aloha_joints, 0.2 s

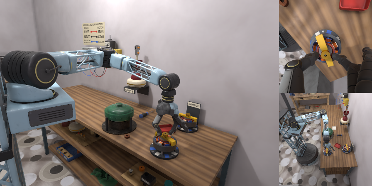R joints -37 88 -79 115 -88 -79 123, 623 -166 119, 0 -1 -100, 93 -36 0, 41, tips 0 -33 176, 30 116 164, 0 31 178, -30 116 164. Torso joints 632. Base. Camera 13 -741 583, 57 77 -29, 81 -59 3
[-0.651, 1.533, -1.383, 2.003, -1.528, -1.374, 2.153, 0.27, 0.000, -0.033, 0.176, 0.030, 0.116, 0.164, 0.000, 0.031, 0.178, -0.030, 0.116, 0.164, 0.632, 0.000, 0.000, 0.000]

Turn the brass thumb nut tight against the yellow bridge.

[-0.651, 1.556, -1.385, 1.998, -1.512, -1.388, 1.781, 0.27, 0.000, -0.033, 0.176, 0.030, 0.124, 0.158, 0.000, 0.032, 0.178, -0.030, 0.124, 0.157, 0.639, 0.000, 0.000, 0.000]
